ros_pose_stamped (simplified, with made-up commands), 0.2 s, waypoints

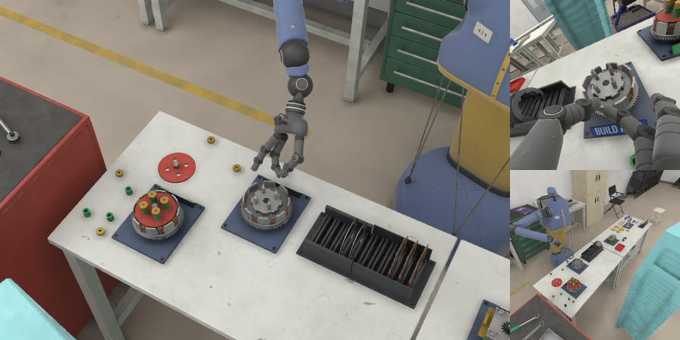R 865 -229 122, 71 41 -57, 16 -89 -44, 43, tips 0 -1 173, 15 103 172, -15 25 176. Base. Camera 1786 641 1749, -42 -45 -79, -71 71 -3
pose: {position: {x: 0.8652, y: -0.2287, z: 0.1217}, orientation: {x: -0.887, y: 0.016, z: -0.396, w: 0.239}}
gripper: {position: 0.0428}
thumb: {thumb_x: 0.0000, thumb_y: -0.0011, thumb_z: 0.1725}
index: {index_x: 0.0152, index_y: 0.1029, index_z: 0.1723}
middle: {middle_x: -0.0152, middle_y: 0.0253, middle_z: 0.1758}
base: {forward: 0.0000, left: 0.0000, turn_left: 0.000}

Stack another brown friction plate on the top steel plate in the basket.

pose: {position: {x: 0.8656, y: -0.2284, z: 0.1215}, orientation: {x: -0.886, y: 0.015, z: -0.398, w: 0.240}}
gripper: {position: 0.0450}
thumb: {thumb_x: 0.0000, thumb_y: -0.0051, thumb_z: 0.1735}
index: {index_x: 0.0152, index_y: 0.1031, index_z: 0.1722}
middle: {middle_x: -0.0152, middle_y: 0.0222, middle_z: 0.1780}
base: {forward: 0.0000, left: 0.0000, turn_left: -0.001}
